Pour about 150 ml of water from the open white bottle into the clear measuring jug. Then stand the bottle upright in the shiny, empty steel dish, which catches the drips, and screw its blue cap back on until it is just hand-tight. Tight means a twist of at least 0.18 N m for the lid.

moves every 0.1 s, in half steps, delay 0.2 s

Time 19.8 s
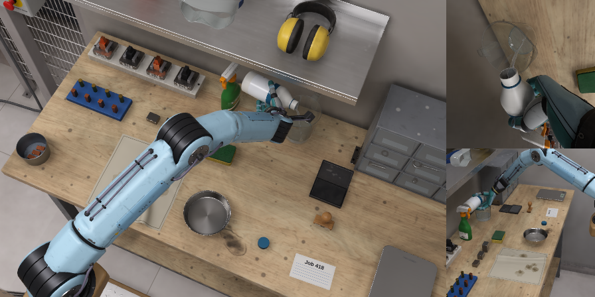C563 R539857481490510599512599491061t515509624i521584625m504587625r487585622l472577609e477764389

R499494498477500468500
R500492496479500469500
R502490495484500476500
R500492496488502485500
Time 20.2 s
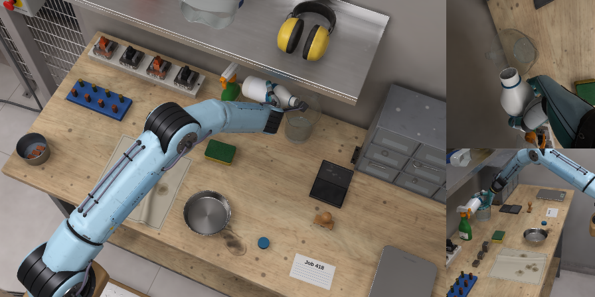C563 R540857481493525597531592478061t515509624i521584625m504587625r487585622l472577609e470760394

R501492497494502491500
hold
hold
hold
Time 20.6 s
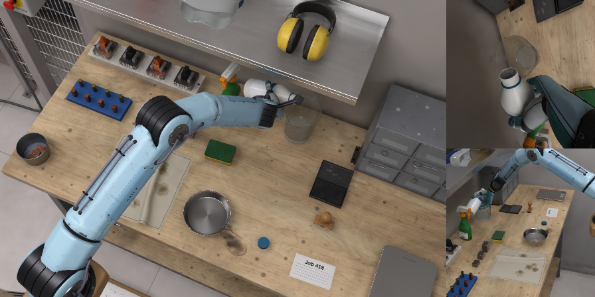C563 R540857480496531595538588473061t515509624i521584625m504587625r487585622l472577609e467759396

hold
hold
hold
hold
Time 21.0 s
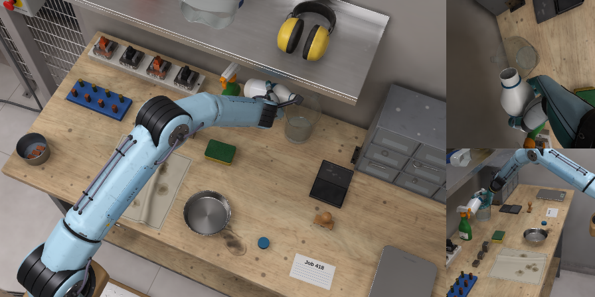C563 R540857481496531595538588473061t515509624i521584625m504587625r487585622l472577609e467759396

hold
hold
hold
hold
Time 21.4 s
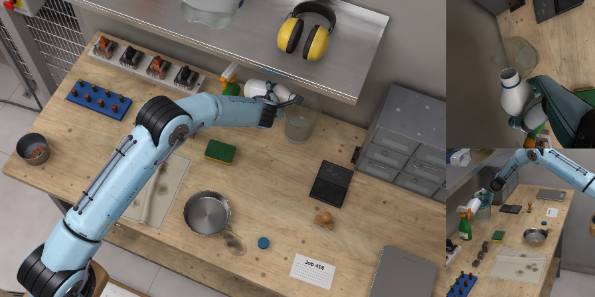C563 R540857481496531595538588473061t515509624i521584625m504587625r487585622l472577609e467759396

hold
hold
hold
hold
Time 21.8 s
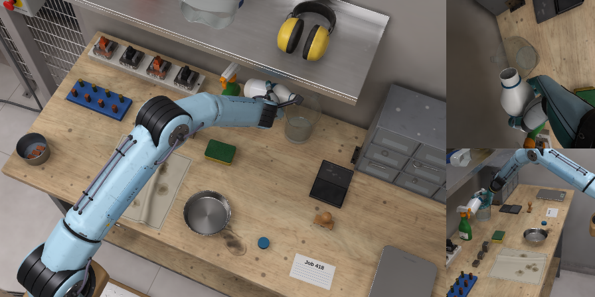C563 R540857481496531595538588473061t515509624i521584625m504587625r487585622l472577609e467759396

hold
R484484487495502498500
R469470476489506494500
R448450460482512488500
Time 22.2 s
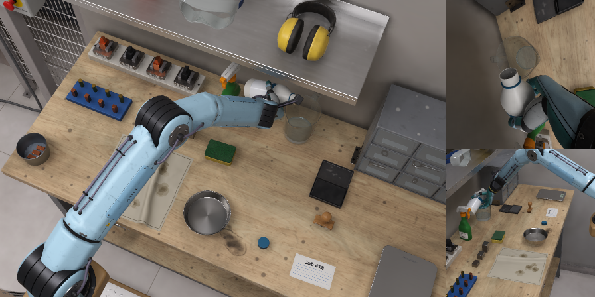C563 R540857480497531595538588472061t515509624i521584625m504587625r487585622l472577609e467758396

R434442449476516484500
R424442433470518479500
R421450420468520478500
R421466404467522477500
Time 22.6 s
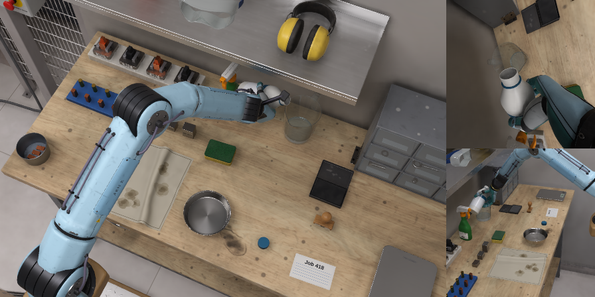C563 R530849472508544590543580458061t515509624i521584625m504587625r487585622l473577609e451744397

R424482395469522476500
R430502388470520478500
R435516384470520478500
R438524382470520479500
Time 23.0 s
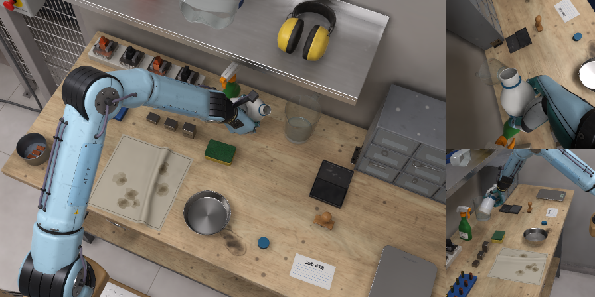C563 R518846454525557578547563438061t515509624i521584625m504587625r487585622l473577609e427735402

R439526384470520479500
R441526384470520479500
R441526384471520477500
R441528384471520477500
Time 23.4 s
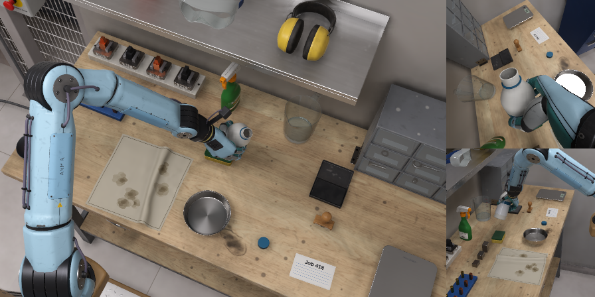C563 R508852433541566563545545423061t515509624i521584625m504587625r487585622l473577609e404741409

R441528384471518477500
R441530384470520479500
R442530385470520479500
R446534397472520479500
